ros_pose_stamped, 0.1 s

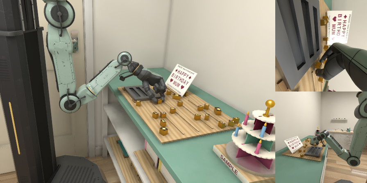R 533 47 34, 43 -61 -67, 77 63 -7, 15, tips 20 32 148, 20 80 150, 8 52 86, -13 48 79. Base. Camera 465 -904 452, -4 93 -38, 100 7 6
pose: {position: {x: 0.5325, y: 0.0474, z: 0.0343}, orientation: {x: 0.380, y: 0.832, z: -0.204, w: 0.350}}
gripper: {position: 0.0149}
thumb: {thumb_x: 0.0198, thumb_y: 0.0324, thumb_z: 0.1484}
index: {index_x: 0.0201, index_y: 0.0804, index_z: 0.1500}
middle: {middle_x: 0.0085, middle_y: 0.0523, middle_z: 0.0858}
ring: {ring_x: -0.0133, ring_y: 0.0484, ring_z: 0.0792}
base: {forward: 0.0000, left: 0.0000, turn_left: 0.000}

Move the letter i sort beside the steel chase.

pose: {position: {x: 0.5309, y: 0.0494, z: 0.0362}, orientation: {x: 0.380, y: 0.832, z: -0.204, w: 0.350}}
gripper: {position: 0.0136}
thumb: {thumb_x: 0.0203, thumb_y: 0.0325, thumb_z: 0.1485}
index: {index_x: 0.0198, index_y: 0.0801, index_z: 0.1499}
middle: {middle_x: 0.0074, middle_y: 0.0524, middle_z: 0.0892}
ring: {ring_x: -0.0134, ring_y: 0.0487, ring_z: 0.0790}
